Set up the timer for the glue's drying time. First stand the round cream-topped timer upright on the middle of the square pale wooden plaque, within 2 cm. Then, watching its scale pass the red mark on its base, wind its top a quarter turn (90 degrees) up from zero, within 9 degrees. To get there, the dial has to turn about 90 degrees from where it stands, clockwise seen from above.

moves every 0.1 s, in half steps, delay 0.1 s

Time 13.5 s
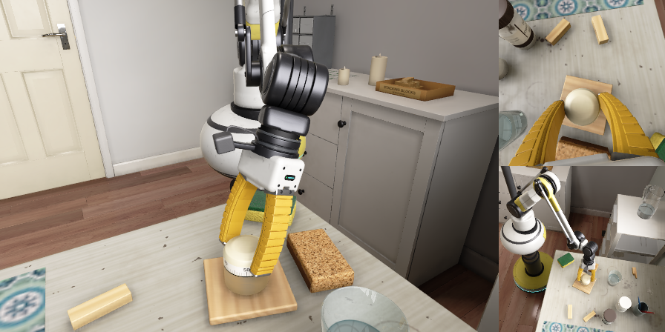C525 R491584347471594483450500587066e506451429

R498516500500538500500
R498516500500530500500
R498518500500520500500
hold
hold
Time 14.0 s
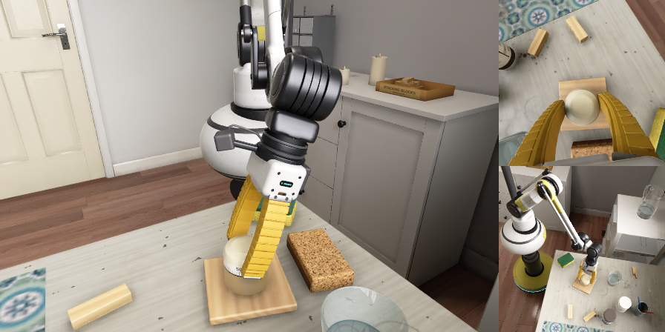C525 R491584347467594490473501596066e507452428

hold
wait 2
R500510498
R500502500502500500519
hold
R500504500
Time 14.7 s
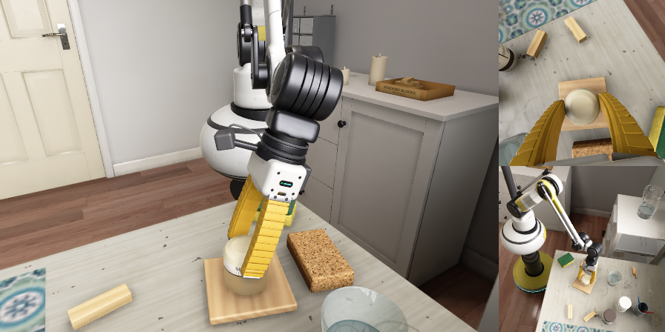C525 R491583347467594491474500597066e507452428

hold
hold
hold
R500498500
R502484500
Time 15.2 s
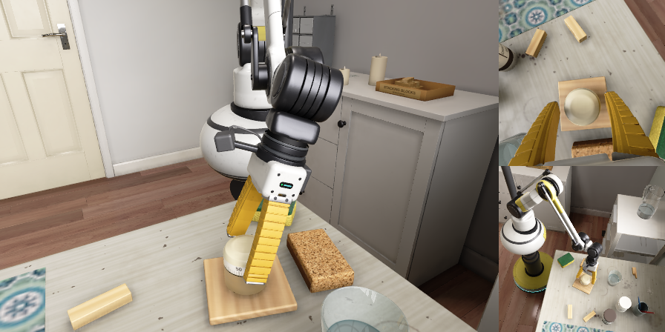C525 R491584347467594491474500597087e507452428

R504466499500500500523
R511442504
R517424505
R526412507
R530412508
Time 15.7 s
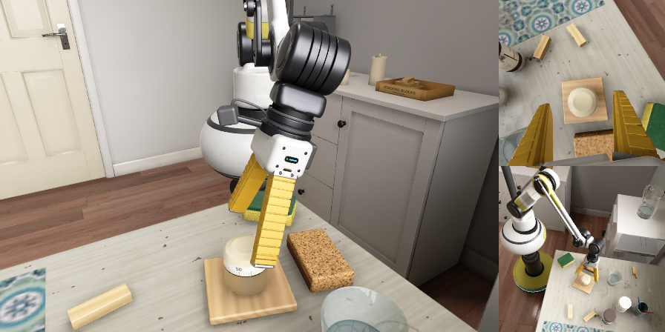C525 R494571348467594491474500597110e507445437

R528424507
R522444506
R511474502
hold
R500500500
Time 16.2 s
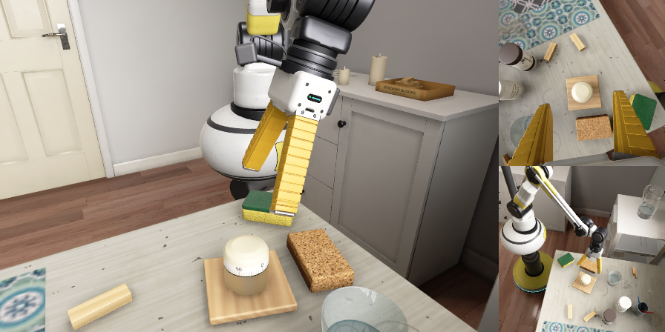C525 R499556349467594491474500597110e508439445

hold
hold
hold
hold
hold
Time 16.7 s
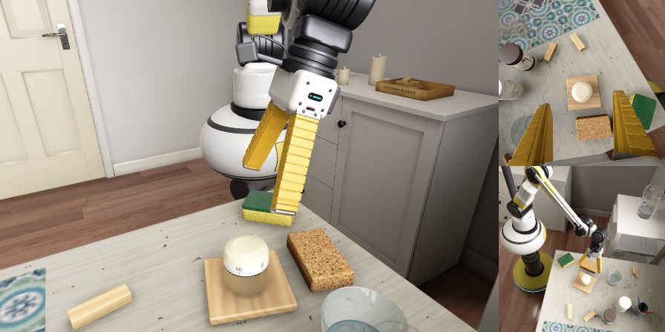C525 R499556349467594491474500597110e508439445

hold
hold
hold
hold
hold
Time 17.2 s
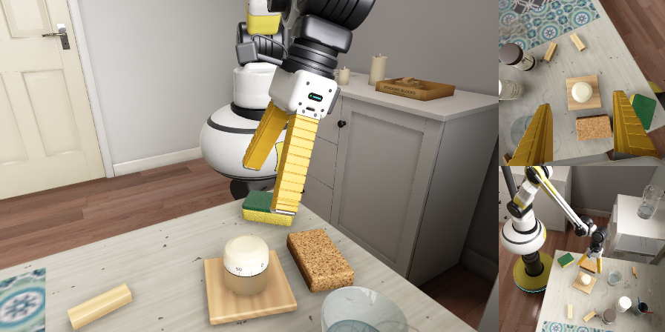C525 R499556349467594491474500597111e508439445

done
